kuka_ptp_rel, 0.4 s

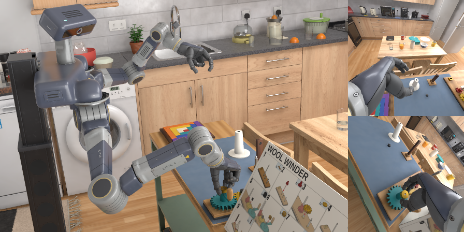R joints 86 62 -64 90 82 -82 -36, 468 -431 87, -1 -1 -100, 87 49 -1, 25, tips 14 26 125, 24 67 125, 6 67 125, -9 41 58, -22 40 52. L joints 29 89 -47 90 66 -83 74, 590 38 359, 9 -65 -76, -99 -14 0, 50, tips 15 -15 124, 24 -79 125, 6 -80 125, -10 -40 66, -22 -39 59. Torso joints 545. Base. Camera 24 -1522 782, 25 90 -35, 95 -29 -7

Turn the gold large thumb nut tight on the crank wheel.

R: PTP_REL {A1 -14.39, A2 8.63, A3 1.16, A4 -24.66, A5 14.73, A6 -21.03, A7 -47.06}
R: GRIP(26.3)
R: SET_thumb({thumb_x 0.1, thumb_y -0.8, thumb_z -0.9})
R: SET_index({index_x 0.1, index_y 1.6, index_z 0.0})
R: SET_ring({ring_x -1.0, ring_y -1.0, ring_z 4.3})
R: SET_little({little_x -0.6, little_y -1.3, little_z 4.6})
L: PTP_REL {A1 0.03, A2 0.11, A3 0.10, A4 0.07, A5 0.07, A6 -0.11, A7 0.07}
